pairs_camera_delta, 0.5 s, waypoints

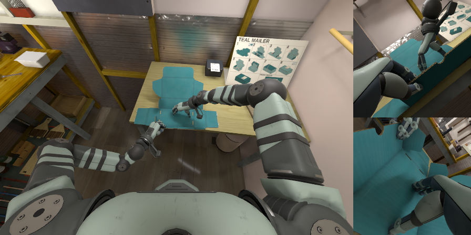R 31 -17 778, -3 51 86, -98 -18 7, 81, tips 12 -10 103, 17 87 105, 3 87 105, -11 88 102. L -72 54 698, 43 -3 90, -17 98 11, 0, tips 13 -33 104, 18 -43 105, 3 -42 105, -12 -40 103. Base. Head 0 58. Camera 1523, 0 -53 -85

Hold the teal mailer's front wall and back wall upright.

R: position x=+0 y=-1 z=+3 rotation rx=-0.1 ry=+0.0 rz=+0.0 grip=-12 thumb thumb_x=-1 thumb_y=+12 thumb_z=+2 index index_x=+0 index_y=+0 index_z=+0 middle middle_x=+1 middle_y=-7 middle_z=+1 ring ring_x=+0 ring_y=+0 ring_z=+0 | L: position x=+0 y=-1 z=+3 rotation rx=-0.4 ry=+0.0 rz=-0.2 thumb thumb_x=+4 thumb_y=-32 thumb_z=-18 index index_x=-2 index_y=+18 index_z=-9 middle middle_x=+1 middle_y=+10 middle_z=-6 ring ring_x=+2 ring_y=+6 ring_z=-3 | base forward=+0 left=+0 turn_left=+0.0
